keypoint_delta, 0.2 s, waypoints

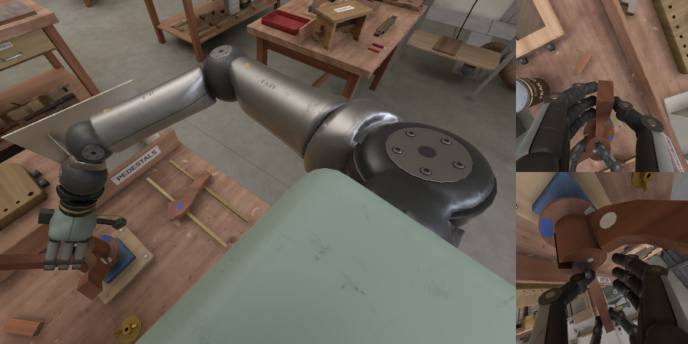R -448 535 125, -46 76 -46, 37 -31 -88, 25, tips 0 -19 143, 23 23 147, 0 23 147, -23 23 147. L -577 471 89, -28 95 -13, -37 1 93, 17, tips 0 21 145, 23 -14 146, 0 -14 146, -23 -14 146. Base. Head -46 56. Camera 1508, 0 83 56, 100 0 0

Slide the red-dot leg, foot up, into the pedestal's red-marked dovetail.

R500514502488517540520487460t500461502i500509500m500508500r500509500 L500501501498501504502501495t500500499i500500500m500500500r500500500 B500500500
